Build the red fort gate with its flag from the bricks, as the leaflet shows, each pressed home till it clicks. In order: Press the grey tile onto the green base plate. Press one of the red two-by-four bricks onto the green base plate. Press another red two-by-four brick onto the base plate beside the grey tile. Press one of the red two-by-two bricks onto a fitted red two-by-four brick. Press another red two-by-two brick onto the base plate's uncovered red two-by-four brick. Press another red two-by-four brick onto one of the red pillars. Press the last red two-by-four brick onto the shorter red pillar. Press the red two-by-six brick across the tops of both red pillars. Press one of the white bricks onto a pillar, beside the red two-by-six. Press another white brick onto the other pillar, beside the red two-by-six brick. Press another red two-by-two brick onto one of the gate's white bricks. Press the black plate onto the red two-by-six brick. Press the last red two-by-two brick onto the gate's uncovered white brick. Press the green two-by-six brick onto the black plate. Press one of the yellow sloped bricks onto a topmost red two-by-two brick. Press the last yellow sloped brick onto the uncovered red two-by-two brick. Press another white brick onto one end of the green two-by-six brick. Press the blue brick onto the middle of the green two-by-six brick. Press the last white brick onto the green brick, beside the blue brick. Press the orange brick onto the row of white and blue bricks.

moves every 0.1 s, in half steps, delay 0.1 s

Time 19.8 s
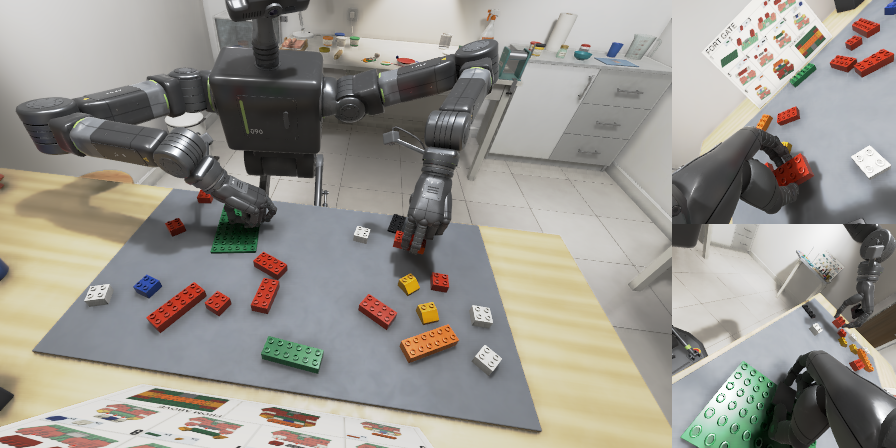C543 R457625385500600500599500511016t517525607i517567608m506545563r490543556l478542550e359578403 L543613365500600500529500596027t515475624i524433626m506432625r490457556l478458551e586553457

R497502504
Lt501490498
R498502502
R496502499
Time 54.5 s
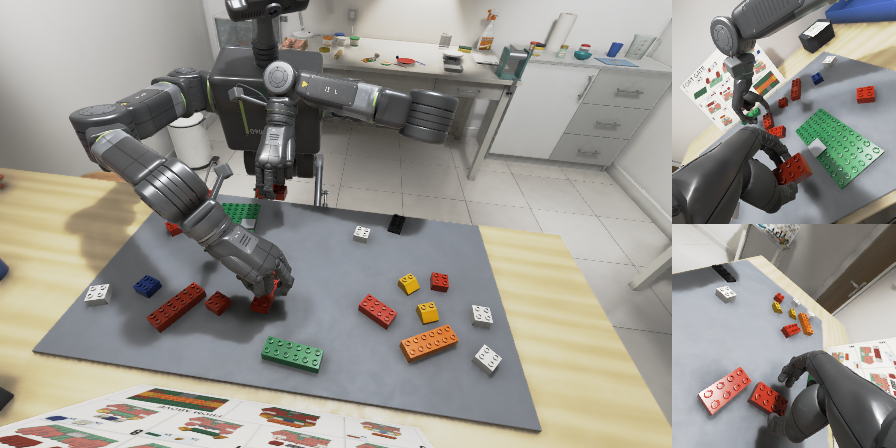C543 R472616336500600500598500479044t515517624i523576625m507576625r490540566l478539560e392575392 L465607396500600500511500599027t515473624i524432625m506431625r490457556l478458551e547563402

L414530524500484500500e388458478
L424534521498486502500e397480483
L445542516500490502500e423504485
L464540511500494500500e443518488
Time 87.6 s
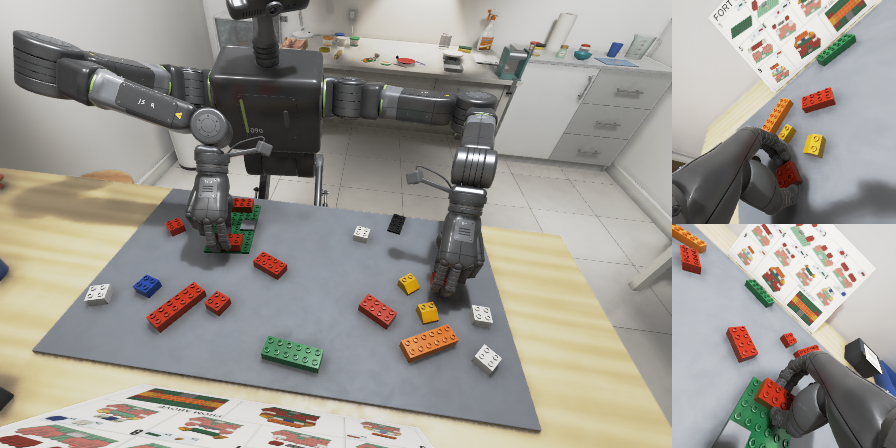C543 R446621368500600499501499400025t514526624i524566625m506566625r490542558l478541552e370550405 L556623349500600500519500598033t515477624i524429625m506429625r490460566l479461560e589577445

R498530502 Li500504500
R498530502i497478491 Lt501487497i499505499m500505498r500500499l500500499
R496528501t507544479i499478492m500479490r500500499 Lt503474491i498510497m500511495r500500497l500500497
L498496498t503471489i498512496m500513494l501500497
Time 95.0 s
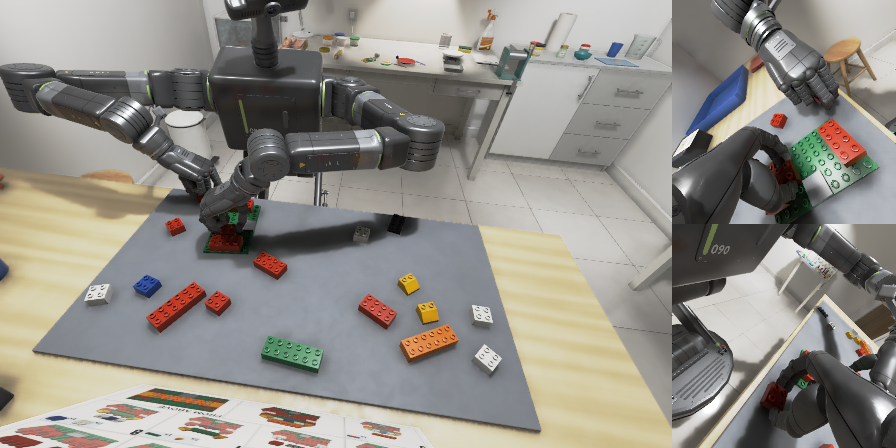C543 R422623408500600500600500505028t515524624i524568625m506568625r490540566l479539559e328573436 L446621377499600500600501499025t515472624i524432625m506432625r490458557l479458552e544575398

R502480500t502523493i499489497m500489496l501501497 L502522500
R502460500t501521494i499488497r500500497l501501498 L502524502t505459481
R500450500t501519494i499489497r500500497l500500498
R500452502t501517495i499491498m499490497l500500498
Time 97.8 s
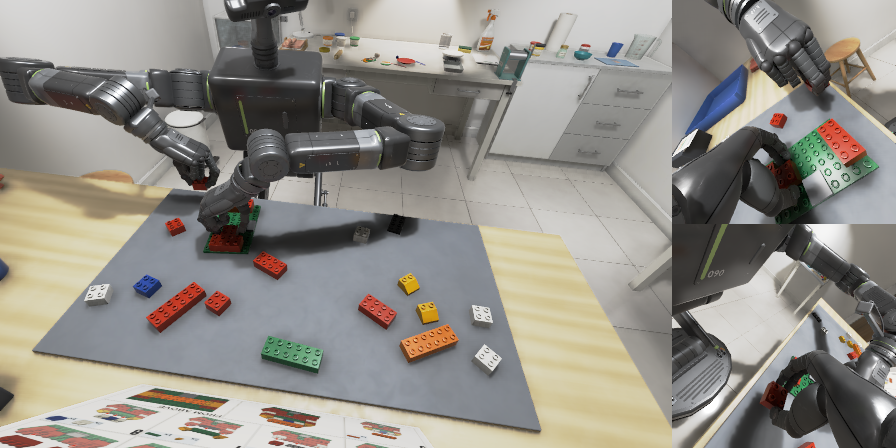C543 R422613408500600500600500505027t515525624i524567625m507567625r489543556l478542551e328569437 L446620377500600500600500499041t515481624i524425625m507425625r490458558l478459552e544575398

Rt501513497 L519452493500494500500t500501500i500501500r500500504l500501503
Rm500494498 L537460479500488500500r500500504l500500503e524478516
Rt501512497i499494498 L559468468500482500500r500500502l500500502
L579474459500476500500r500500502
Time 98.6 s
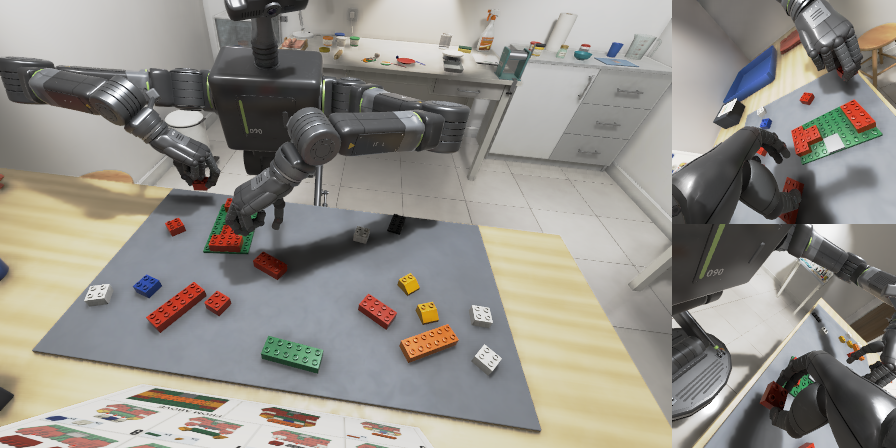C543 R422612408500600500600500505027t515525624i523567625m506567625r489543556l478542551e329569437 L468608364499600500597501525044t515483624i524424625m507424625r490459565l478460559e557569406

R529488482500502500500t501513497 L596500447500470500500l500501501e540504532
R538490475 L596504447500468498500
R543490470t501511497 L596504447498468498500
R545494470500502500500 L594510449500470498500
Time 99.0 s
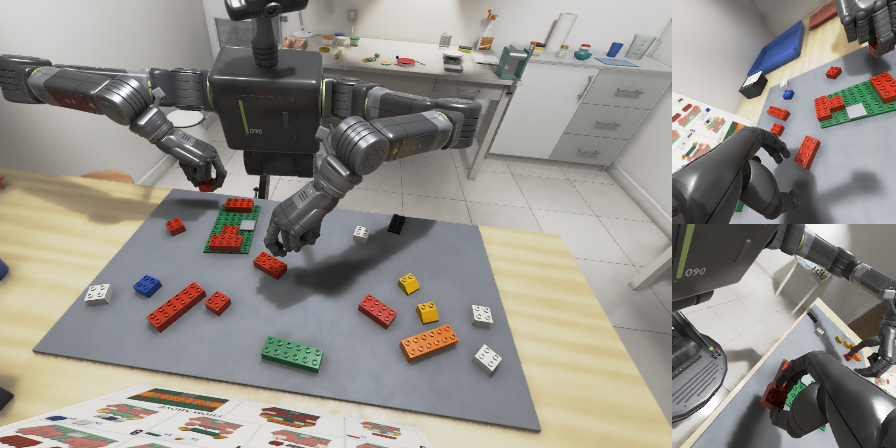C543 R428610403500600500600500504027t515525624i523567625m506567625r489543556l478542551e333566431 L487608352500600500589500546044t515483624i524424625m507424625r490460566l478461560e566570413

R545496468t501511498 L594512449500470500500
R545498468498502498500t501512497 L594514449500468500500e518506517
R545502468498502498500t501514497 L596516447498468500500e516504516
R543506470 L590516450498470498500
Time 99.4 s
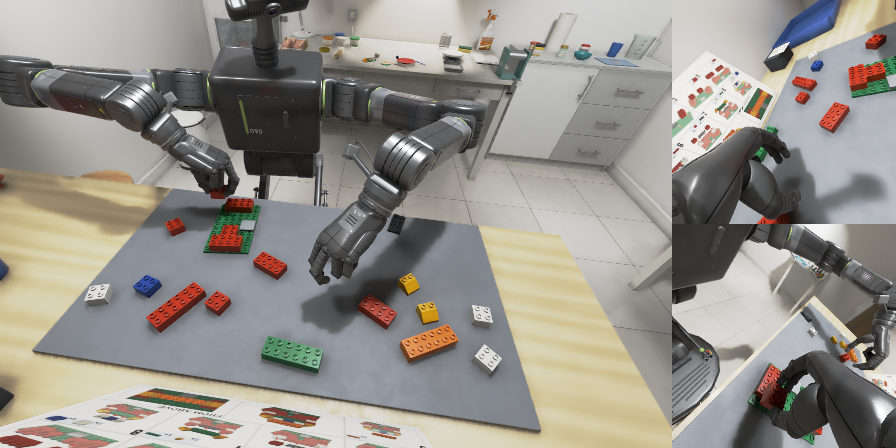C543 R437610396500600500600500503027t515525624i523567625m506567625r489543556l478542551e340564422 L507611341499600501577500564044t515483624i524424625m507424625r490460566l478461560e571572417

R540510471500502500500 L583516453498472498500
R531514478500502500500t501513497 L568520463500478500500
R522514485 L546518474500484500500
R511510492e511494492 L526514486
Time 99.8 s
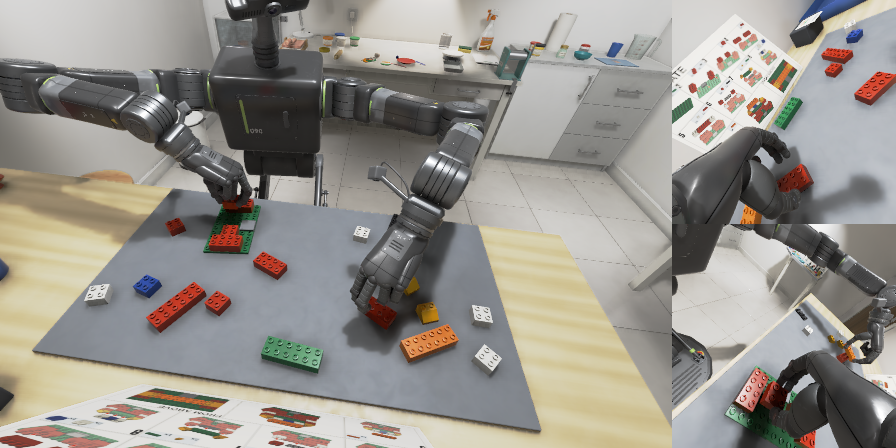C543 R445613390500600501600500501027t515525624i523567625m506567625r489543556l478542551e347563414 L522615332499600501565500576044t515483624i524424625m507424625r490460566l478461560e573574419

Re507492497 L509506495498496498500
hold
Rt501512497
L498496502500500500500
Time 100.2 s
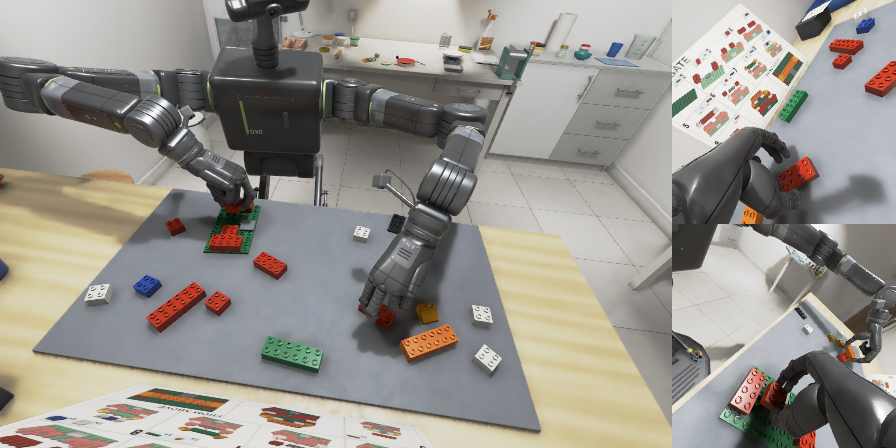C543 R446614390500600500600500501027t515525624i523567625m506567625r489543556l478542551e349562413 L525616331500600500562500578044t515483624i524424625m507424625r490460566l478461560e573575419

hold
hold
L497498504
R497498504 L495498503
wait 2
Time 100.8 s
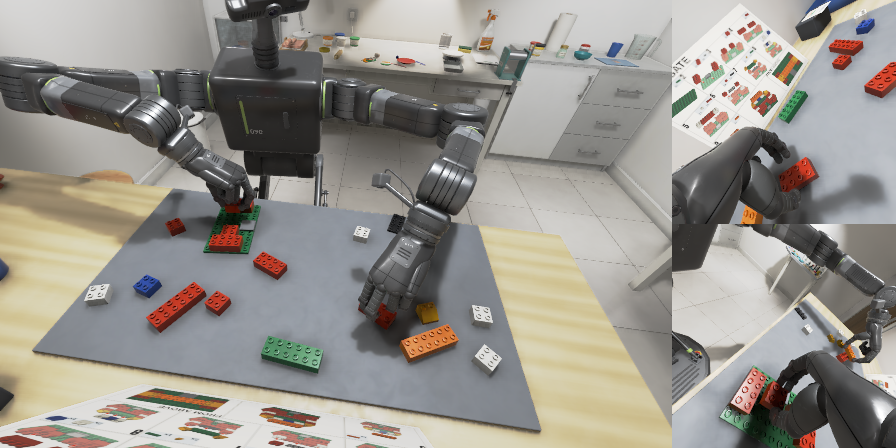C543 R446614390500600500600500501027t515525624i523567625m506567625r489543556l478542551e349562413 L524616331500600500562500578044t515483624i524424625m507424625r490460566l478461560e573575419

hold
R500502502 L498508502
R500508502500498500500 L496518501
R500516502 L498524502
R500522502 L498524502t500497500i500502500m500502500e500504500
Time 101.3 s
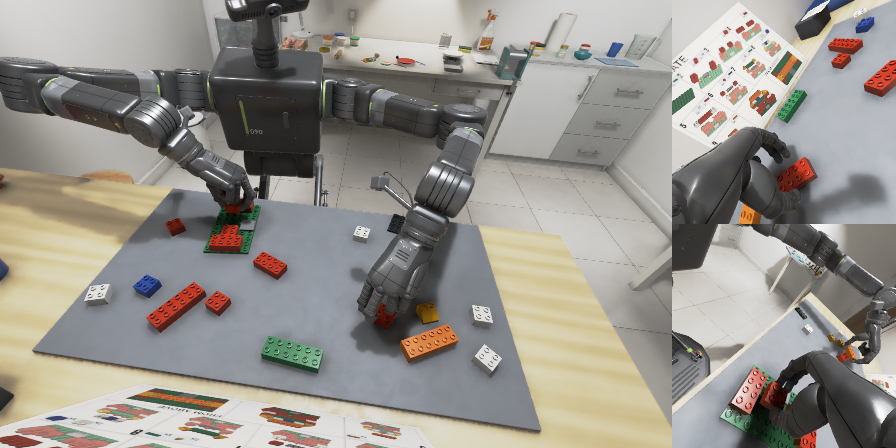C543 R446614390500600500600500502027t515525624i523567625m506567625r489543556l478542551e349562413 L524618331500600500562500578044t515483624i524424625m507424625r490460566l478461560e573576419

R499522506 L500520502t500492500i500508500m500504500
R498518512 L500510502t500494500i500504500m500504500
R499512510 L500502502i500504500m500504500
R497508506t501517496i499492498m500492498r500500501 Lt500497500i500504500m500504500
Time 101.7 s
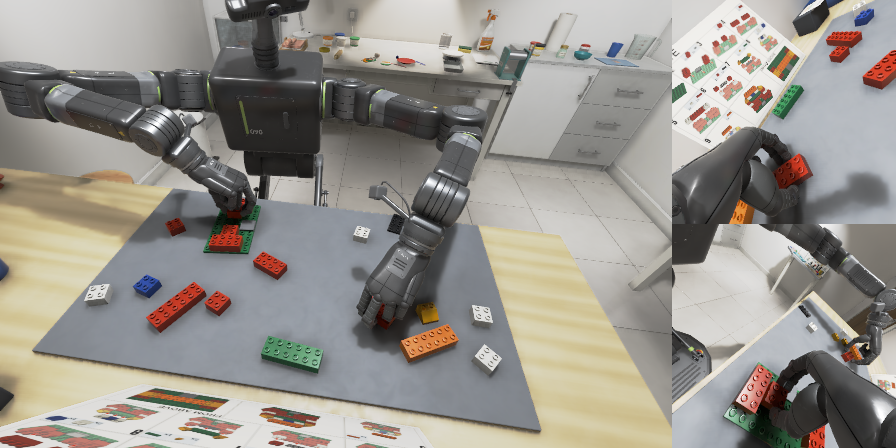C543 R446619391500600500600500502027t515525624i523567625m506567625r489543556l478542551e349564413 L524623331500600500563500578034t515477624i524430625m507428625r490460566l478461560e573577419

R498510502t503530489i498485495m499486494r500499501l501499501 L498498502t500497500m500504500
R498512502t505542481i497478492m499479491 Lt500497500m500503500
R500514502t505542481m499479490 Lt501486496i499506498m499506498r500500499l501499499
R500518502i498478492r500501499l500501500 L500496502t503471490i498513496m499512495r500500497l501500497
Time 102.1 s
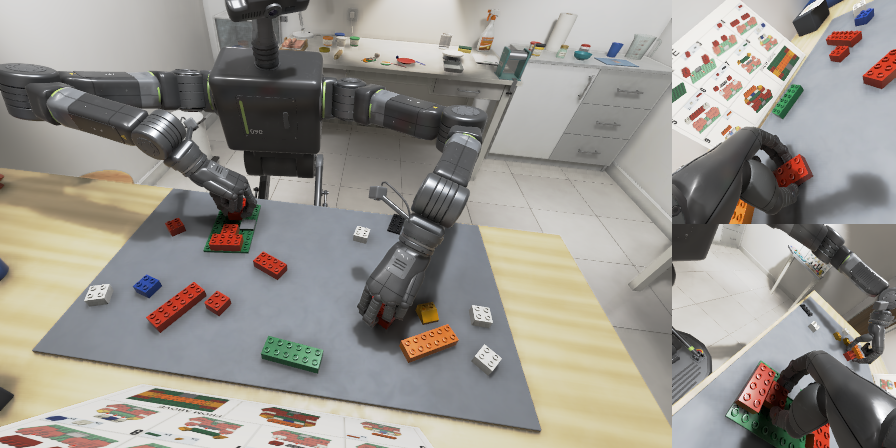C543 R446621391500600500600500502025t515526624i523566625m506566625r490542557l478541552e348565413 L524623331500600500562500578029t515476624i524432625m507432625r490460566l478461560e573577419

R500522502l500501499 L500478502t503467487i498515495m499514494l501500497
R500520502t505542480 L498460500t503471490r500500497l501500497
R498520502 L498448500t502472491r500500497l501499497
L500450500t502475491i498514496m500513495
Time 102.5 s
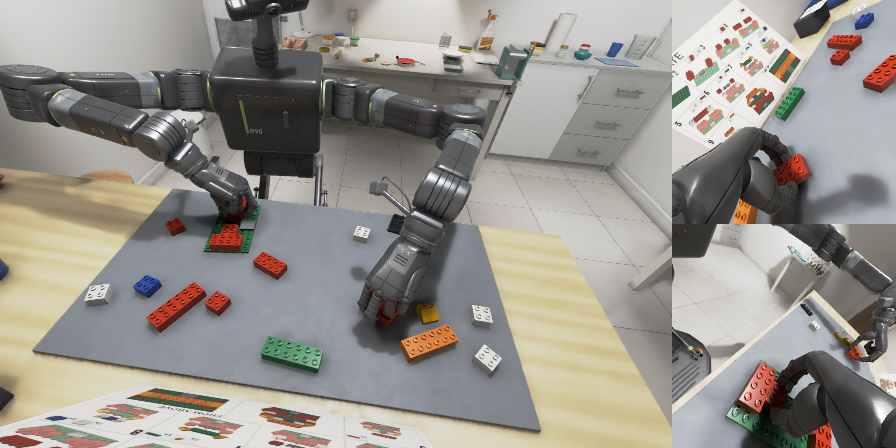C543 R446622391501600500600499502025t515526624i524566625m507566624r490543556l478542551e348566412 L524619331500600500562500578026t515473624i524432625m506432625r490460563l479461557e573576419

L500466500t502478493i498512497m500511496r500500497l500500498
Lt502482495i499509498m500508498l500500498
Lt501485496m500507498r500499497l500500498
Lt501487497i499508499l500499498
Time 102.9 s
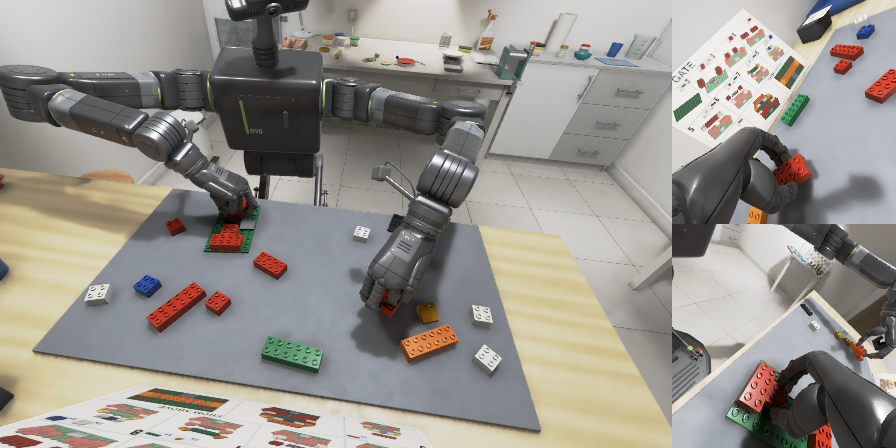C543 R446622391501600500600499502025t515526624i524566625m507566624r490543556l478542551e348566412 L524613331500600500562500578026t515473624i524432625m506432625r490460559l479460553e572574418

Lt501488497m500507498
L500496502i499507498m499506498r500499499l500499499
Rt503534487i498484495m499485494 L498496502t501489497i499506498m499505498l500499499
R500512502t501512497i499495498m499494498 L491496507500502500500r500499499
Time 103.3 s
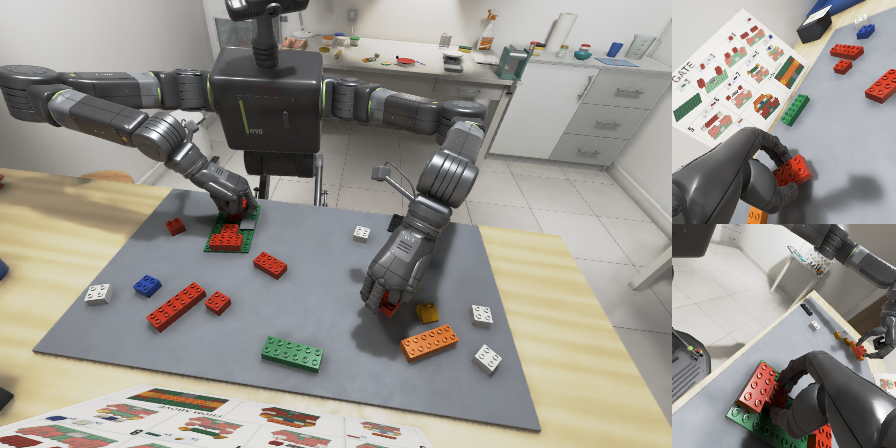C543 R446622391501600500600499502025t515526624i524566625m507566624r490543556l478542551e348566412 L524613331500600500562500578027t515474624i524433626m507432625r490459557l478459552e572574418

R498506502t500499500i500501500m500501500 L478496511500506500500t501488497r499499499
R498502502t500499500i500501500 L461494521500512500500t501483496i499508498m500507498r499498499
R498498502t500499500i500502500m500502500 L443490530500518500500t502481495i499509498m500508498e495494495
R497496504t500499500i500502500m500502500 L432490537500522500500i499510497m500508497e493490495
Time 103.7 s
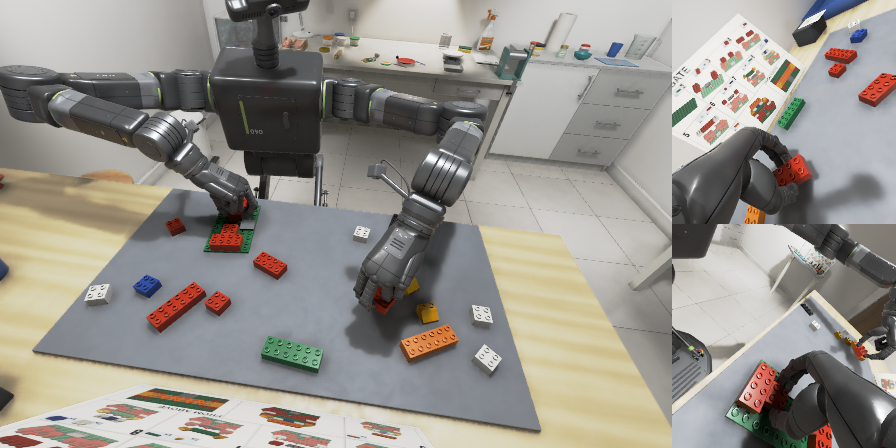C543 R446622391500600500600500502029t515523624i524567625m507567624r490543556l478542551e349566412 L520613333500600500566500576027t515474624i523433625m506432625r490458556l478458551e572574418

R497492504t500495500i500506501m500506501r500499501l500499501 L426490540500524500500e489492490
R499474504t500493500i500508501m500509501r500500503 L423492544500524500500t501483496i499509498m500508497e488494488
R498456500t500495500i500506500m500506500r500499504l501498505 L423492542500524500500
R493448491t500498500m500503500r500497505l501499503 L421490541500526500500
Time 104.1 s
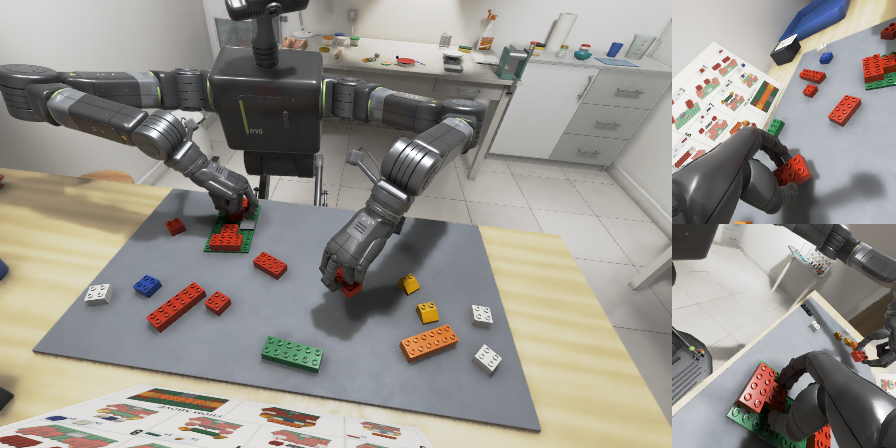C543 R446620391500600501600500502040t515519624i524573626m507573625r490542557l478541552e348565413 L506611340500600500577500564027t515474624i524433625m506432625r489457556l478458551e571572417

R483456477r500497504l501499506 L421492541500526500500t501485496i499508498m500507498
R470464457r500498504 L421492541500524502500t501486496i499507498m500506498
R456470439t500501500m499500500r500500502e491504507 L423494542500524500500t501488497i499506498m499505498e473494476
R446476426r500500502l500500502e493508503 L423494542500524500500e471492476
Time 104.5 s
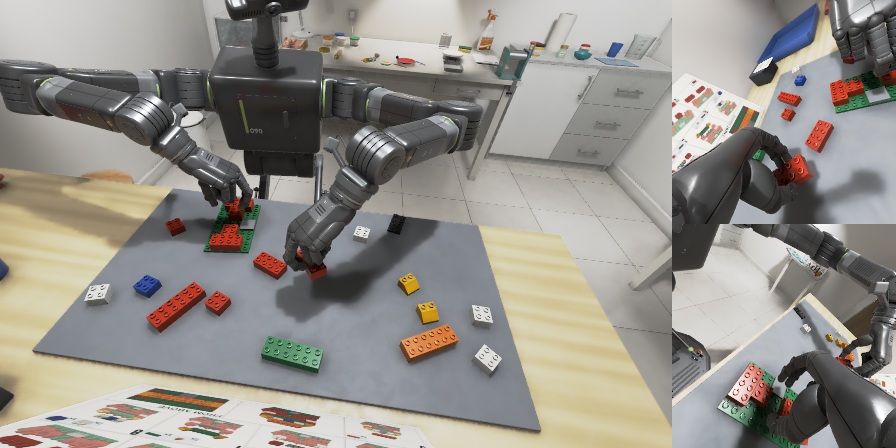C543 R443611387500600500600500502045t515516624i524576625m507576625r490539563l479539558e348563414 L491610349500600500587500550027t515474624i524433625m507432625r489457556l478458551e567571413

R441482417e498510500 L421494541500526500500e467492473
R439488415r500501501e503514492 L423496542502524502500t501485496i499508498m500507498e465496473
R441494415r500501501e510514487 L424498540502524502500t501483496
R441496415e517512482 L426498540500524500500i499509498
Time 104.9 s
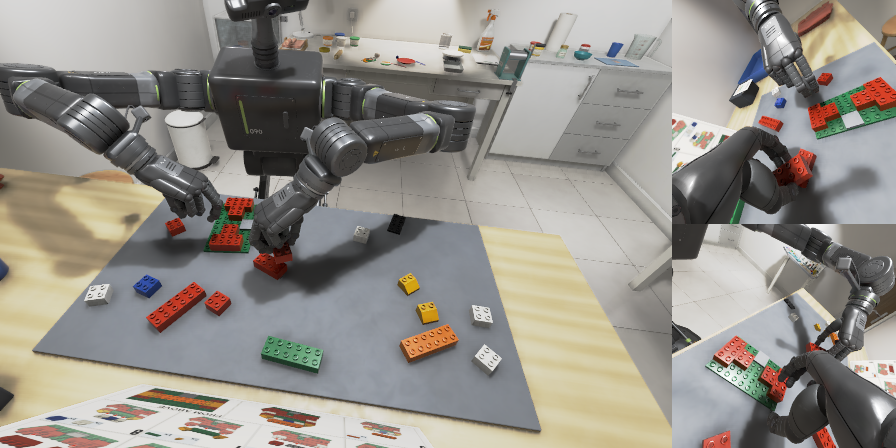C543 R431608370501600501600499502044t515517624i524576625m506576625r490540565l478539560e346565414 L475609357500600500594500534027t515474624i523433625m506432625r489457556l478458551e561570409

R441498415e521512479 L423500542500526500500
R439502415e526514475 L425504542500524500500t501484496
R441504417498498502500e532508474 L425508542500524502500t501486496i500508498
R445504419 L430508538500522502500t501487497
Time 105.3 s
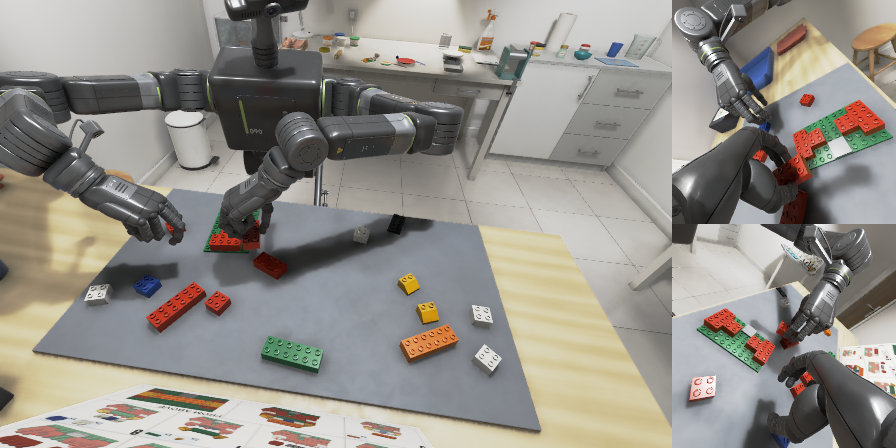C543 R419608353501600501600499502044t515517624i524576625m506576625r490540566l479539560e350568411 L460609365500600500599500517027t515474624i523433625m506432625r489457556l478458551e552569403

R453502431 L439510534500520500500t501488497i499507498m500506498
R465504449 L456514526500516500500
R479502467 L471514518500510500500t501488497
R490500484 L486508510500504502500
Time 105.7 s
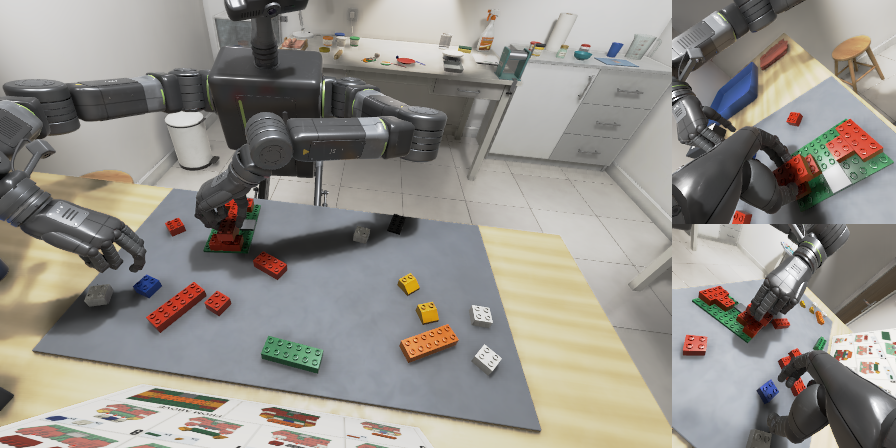C543 R408609338500600500600500503044t515517624i524576625m506576625r490540566l479539560e357570405 L447612372500600500600500503027t515474624i524433625m506432625r489457556l478458551e543570399

Lt501487497
hold
hold
hold
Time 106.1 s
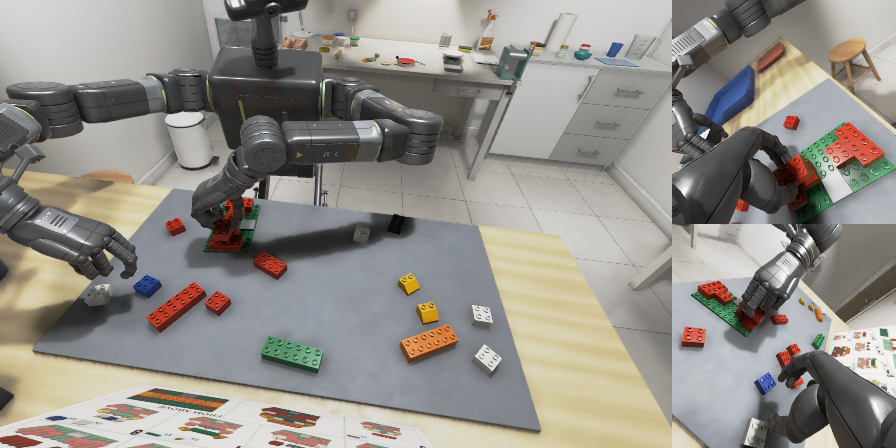C543 R407609336500600500600500503044t515517624i524576625m506576625r490540566l479539560e359570404 L445613373500600500600500501027t515474624i523433625m506432625r489457556l478458551e542571398

hold
R504498503 L506500501
hold
R504496503
hold
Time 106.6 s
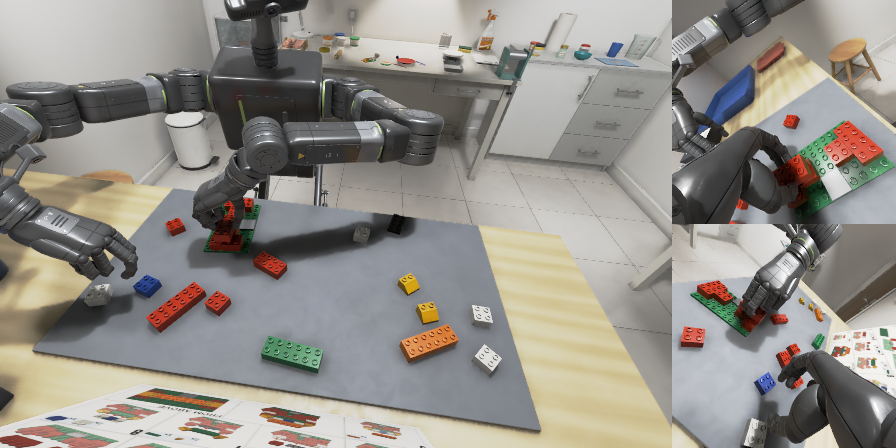C543 R407609336500600500600500503044t515517624i524576625m506576625r490540566l479539560e359570404 L446614373499600500600501501027t515474624i523433625m506432625r489457556l478458551e542572398

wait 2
L499502504500498500500
L499506506500496500500
L501508506
L502508502t502482495i499509498m500508497
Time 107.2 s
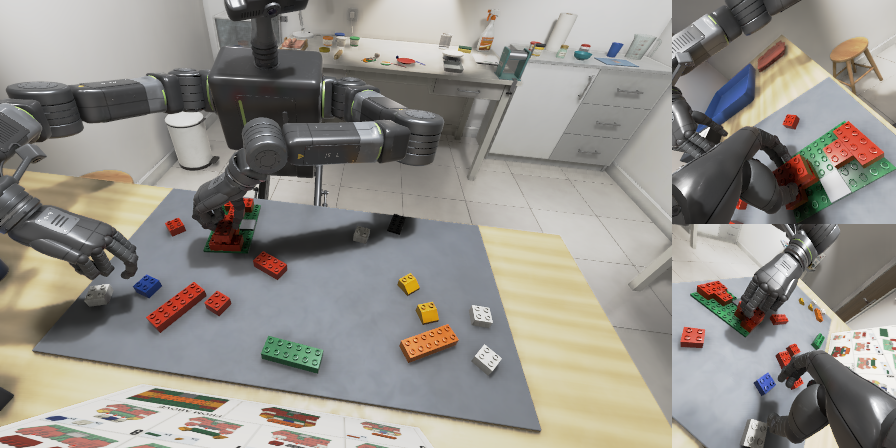C543 R407609336500600500600500503044t515517624i524576625m506576625r490540566l479539560e359570404 L445614373500600500600500503027t515474624i523433625m506432625r489457556l478458551e542572398

L502510502t504469488i498515495m499515494r500501501l501500501
L502512502t505459481i498521493m499520491
L502516502i498521492
L502524502t506459481i497522492m499521491r500499499
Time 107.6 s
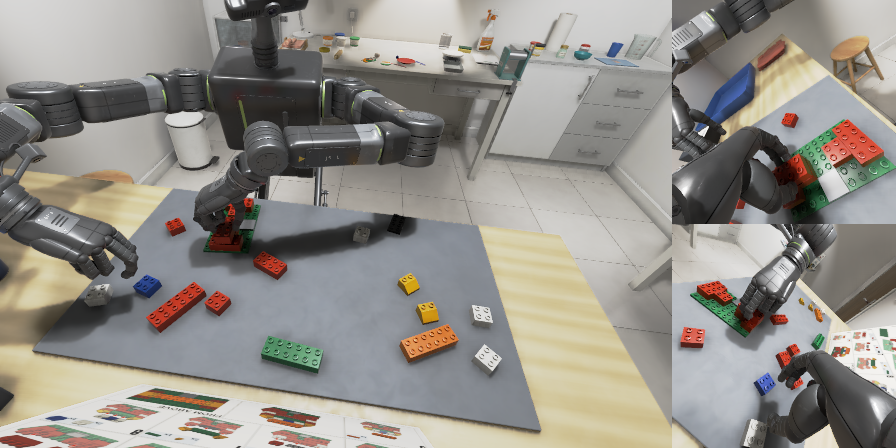C543 R407609336500600500600500503044t515517624i524576625m506576625r490540566l479539560e359570404 L446616373499600500600501503025t515473624i524433625m506433625r490458557l478458552e543573398

L502528502l500500499
L502532502t505459480
hold
hold
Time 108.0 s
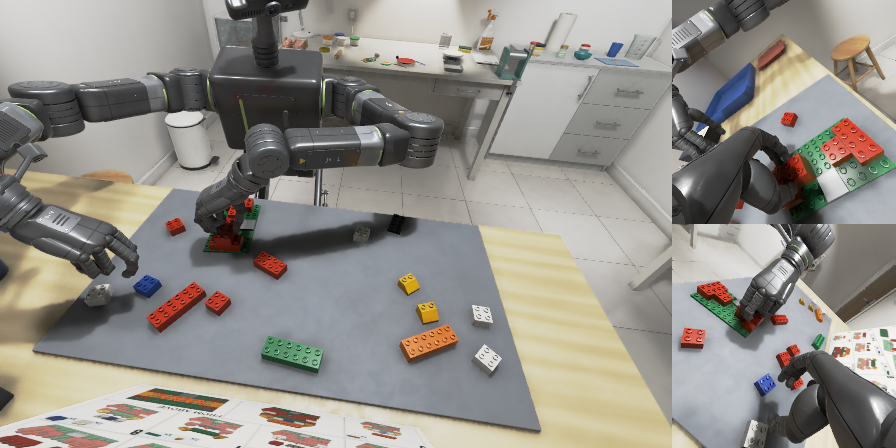C543 R407609336500600500600500503044t515517624i524576625m506576625r490540566l479539560e359570404 L445617373498600499600502503025t514473624i523434625m506433624r490457556l478458551e543574398

L502526502
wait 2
L502532502
L502536502501500496500
L502536502501500492500
L500534502t504467487i499516495m500515494
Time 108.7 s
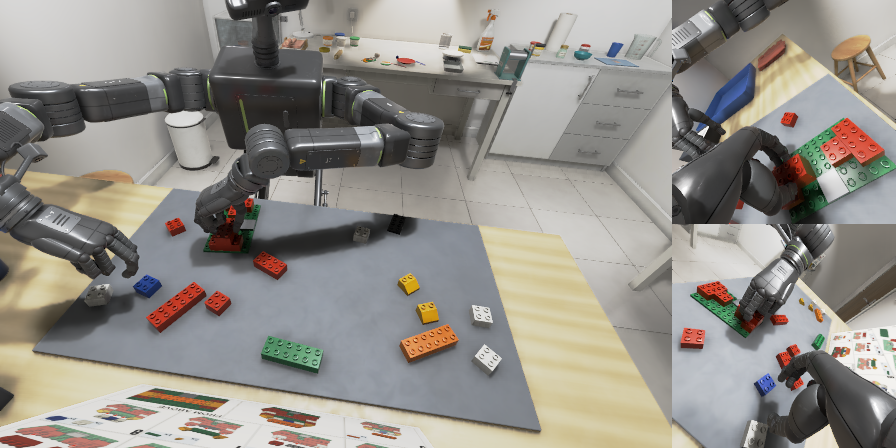C543 R407609337500600500600500503044t515517624i524576625m506576625r490540566l479539560e359570404 L445617373499600499600501503025t514474623i523434624m506433624r490457556l478458551e543574398

L502522500t501488498i500506499m500505499e494500497
L504510503502500498500t500499500i500499500m500499500e502498500
L504504503502500500500t500501500i499498501m499498501e506498503
R502496502500502500500 L506498503500500502500i499498500m500498500e506502503
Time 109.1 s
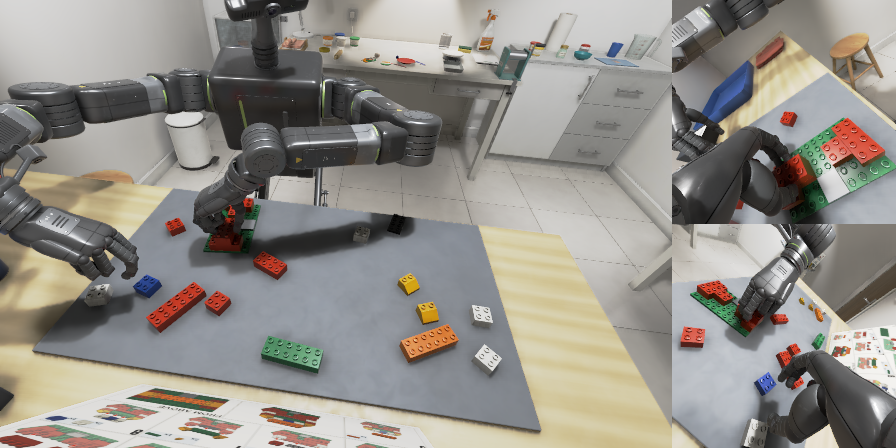C543 R407609336500600500600500503044t515517624i524576625m506576625r490540566l479539560e359570404 L445617373501600500600499503028t514476624i523433624m506433624r490457556l478458551e542572398

R512496502500508500500 L504492503t500501500i500498500m500498500
R524502499500516500500 L501488504500500502500t500506500i500494500m500494500r500501501l500501501
R543506494500528500500 L499472504t500508500i500491500m500492501r500500503
R558510490500538500500 L502456502t501505500i500494500m500495501r500501504l500501504
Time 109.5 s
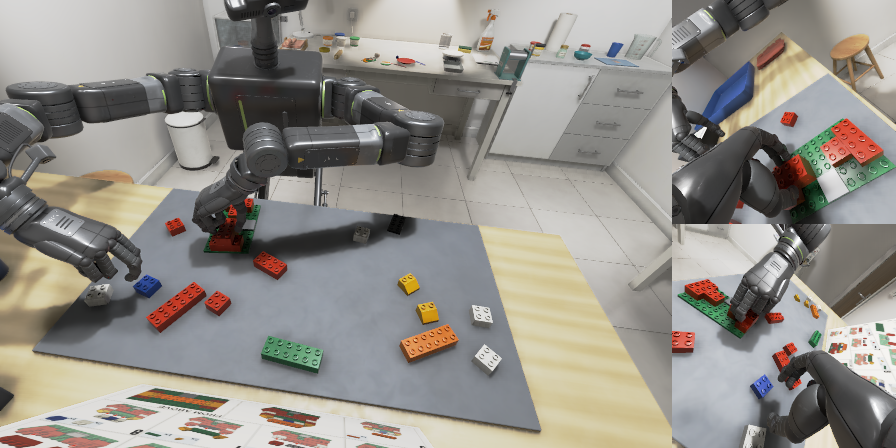C543 R410610335500600500600500495044t515517624i524576625m506576625r490540566l479539560e359570404 L445616373500600500600500503037t514480624i523428625m506427624r490458557l478459551e543572398

R573512486500548500500e508486499 L508452499500494500500r500503505
R579514483498554500500e515478496 L515460494500486500500r500502506l501501506
R579514483498554500500 L526470486500474500500r500501505l501501504
R569516486498548500500 L536478477500462500500l501501504
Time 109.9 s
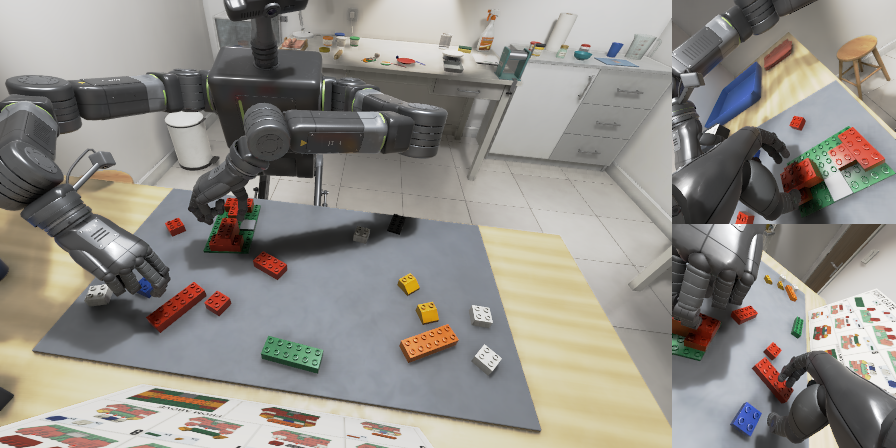C543 R424613332500600500593500462044t515517624i524576625m506576625r490540566l479539560e360567404 L447608372500600500600500509045t515483624i523423625m506424625r490460563l478461557e543568399

R552518489500536498500 L544488472500454500500r500500502e533474523
R535520495500524498500 L549496471500448500500e533472525
R516512498498512500500 L549506471500448500500e533478525
L549512469500446500500
